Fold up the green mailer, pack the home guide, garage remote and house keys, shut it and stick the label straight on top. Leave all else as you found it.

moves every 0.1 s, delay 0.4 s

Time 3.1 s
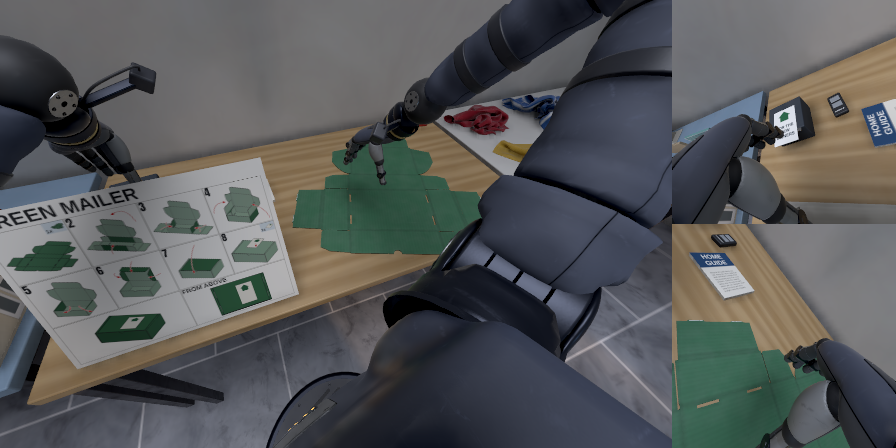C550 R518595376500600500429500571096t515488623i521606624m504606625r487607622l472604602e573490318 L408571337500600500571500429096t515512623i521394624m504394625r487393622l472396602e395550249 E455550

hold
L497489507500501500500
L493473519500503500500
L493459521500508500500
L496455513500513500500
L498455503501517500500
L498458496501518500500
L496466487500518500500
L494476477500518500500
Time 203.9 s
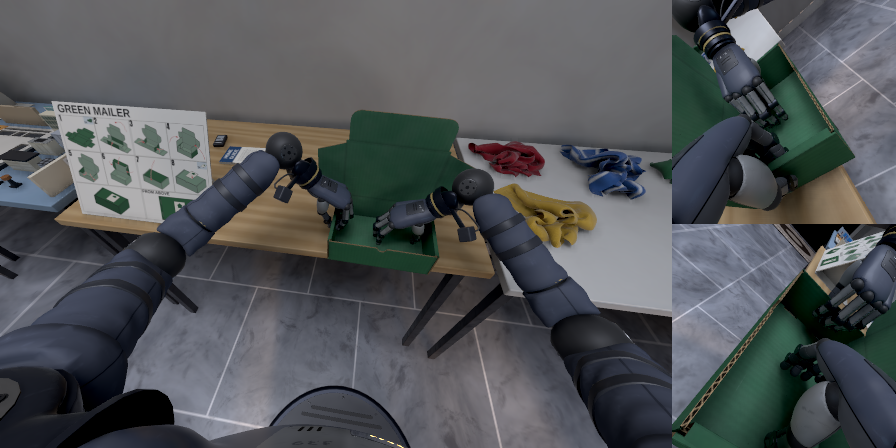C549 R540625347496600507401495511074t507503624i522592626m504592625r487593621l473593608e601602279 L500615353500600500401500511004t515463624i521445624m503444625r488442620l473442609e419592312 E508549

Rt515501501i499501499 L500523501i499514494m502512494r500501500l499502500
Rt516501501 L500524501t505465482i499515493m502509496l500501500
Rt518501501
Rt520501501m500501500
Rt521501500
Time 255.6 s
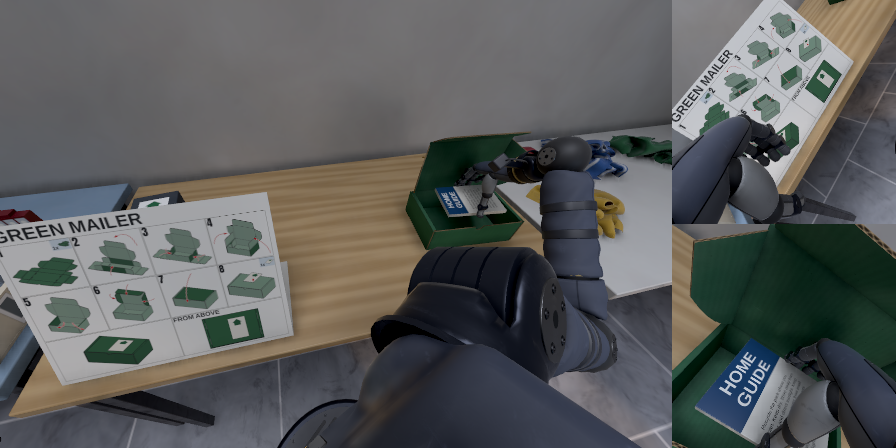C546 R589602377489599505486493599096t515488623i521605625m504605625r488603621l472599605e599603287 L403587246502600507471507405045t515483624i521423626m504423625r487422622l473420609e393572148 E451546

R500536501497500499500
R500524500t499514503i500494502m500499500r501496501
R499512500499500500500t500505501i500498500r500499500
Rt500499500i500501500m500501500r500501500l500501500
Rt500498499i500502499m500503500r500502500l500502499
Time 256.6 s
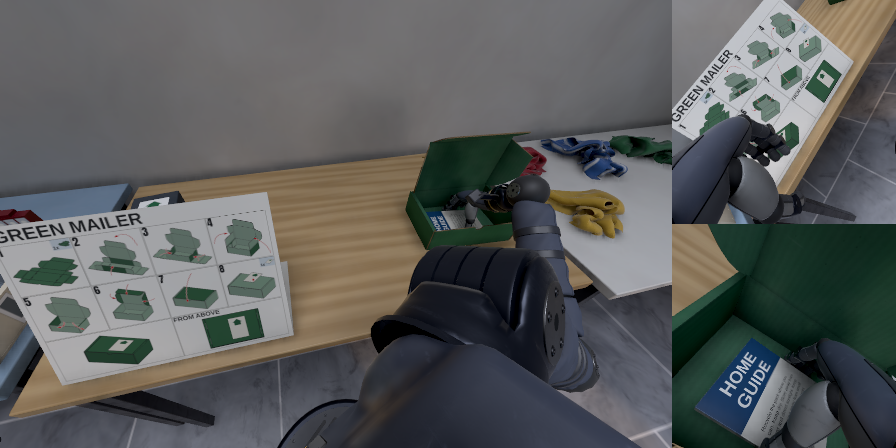C546 R589626378489599501486498599096t515485622i520605624m504606625r487604621l473600605e593610282 L403587246502600507471507405045t515483624i521423626m504423625r487422622l473420609e393572148 E451546

Rt499501501i501503498m500501500l499505497
Ri500499500
Rt501501500l499503498
Rt501500499l499502498
hold
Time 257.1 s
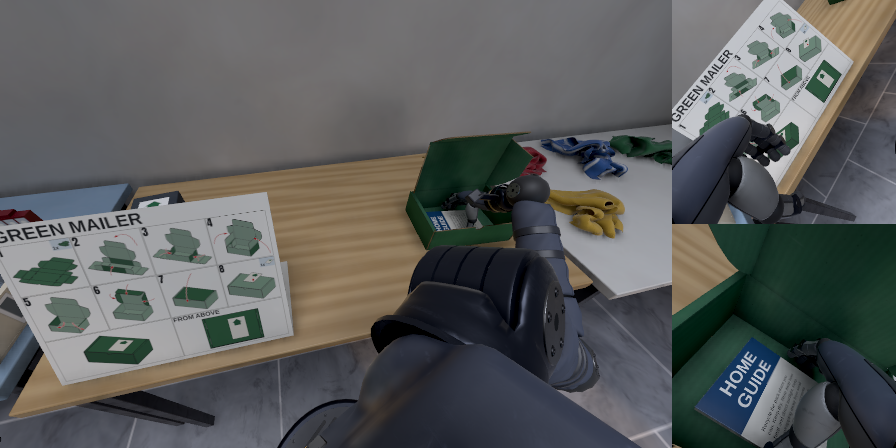C546 R589627378490599500486498599096t515480619i521615619m504613621r487613618l473606601e593610282 L403587246502600507471507405045t515483624i521423626m504423625r487422622l473420609e393572148 E451546

R500497500
R501484499502500500500l499503498
R501470499503500501500
R500462499503500501500
R500462499503500500500l500501499
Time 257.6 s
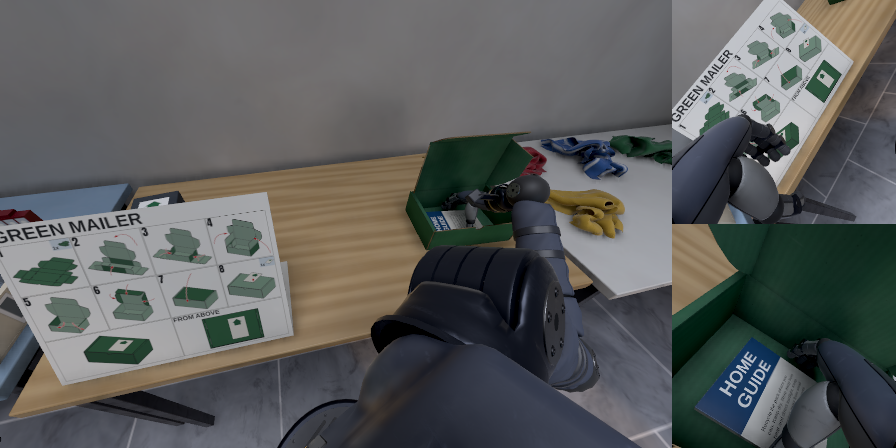C546 R589627378490599500486498599096t515481619i521612620m504613622r487613618l473608600e593610282 L403587246502600507471507405045t515483624i521423626m504423625r487422622l473420609e393572148 E451546

R500462497502500500500
R497465494501499500500t500503502i500496502m500496502r500496502l500494504
R482478483500494500500t500504503i500496503m500495503r500496503l500495503
R467494472499489500500i500496503m500495503r500496503l500495503
R458502466499487501500t500505502i500496502m500496502r500496502l500498502
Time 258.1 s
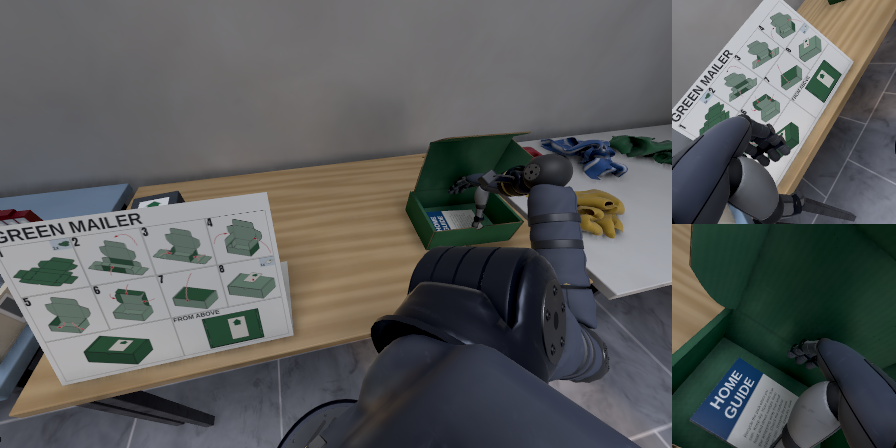C546 R589610377489599505486493599096t515481619i521612620m504613622r487613618l472611598e596607284 L403587246502600507471507405045t515483624i521423626m504423625r487422622l473420609e393572148 E451546

R456503466499487501500t500506502i500495502
R456503467499486501500t500503501i500498501
R455503470499487501500t500504501i500497501m500499500
R451504481499489500500t500509502i500495501m500497500
R448504494499492500500t500513503i500493502m500496501
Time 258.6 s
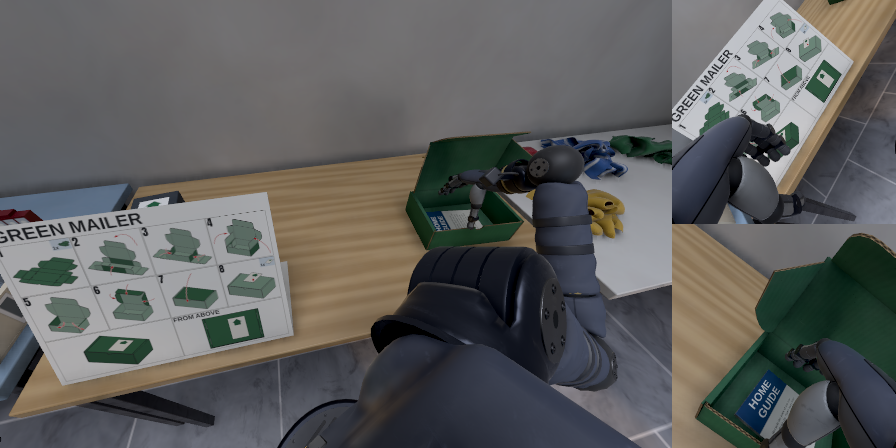C546 R575603365488599504471493595096t515486622i521607624m504607625r487608621l472605601e597606281 L403587246502600507471507405045t515483624i521423626m504423625r487422622l473420609e393572149 E451546

R447504508499496501500t500496499i500503499m500501500
R449504519499500501500i500504499
R451503524499501501500i500505499
R451503525499501501500
R451503526
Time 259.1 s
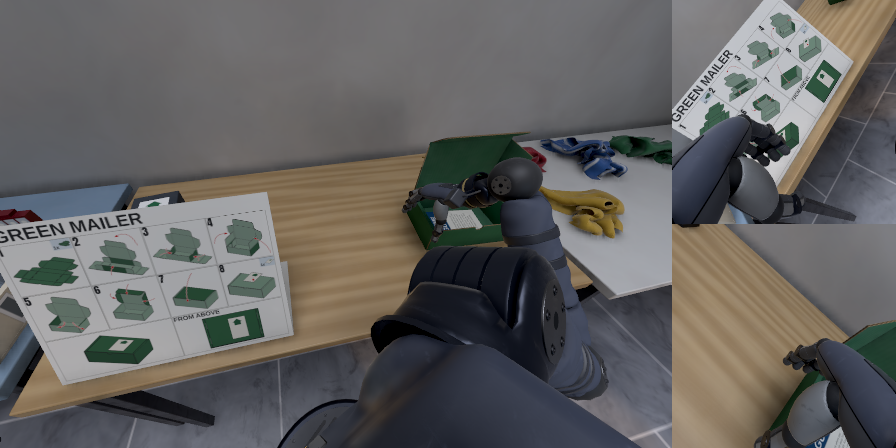C546 R550604355488599500454494588089t516498625i521600626m504604626r487607621l472605602e594609279 L403587246502600507471507405045t515483624i521423626m504423625r487422622l473420609e393572149 E451546

R451503526500502500500
R451503526
R451503526500501501500
R450503525
R450503524500499501500
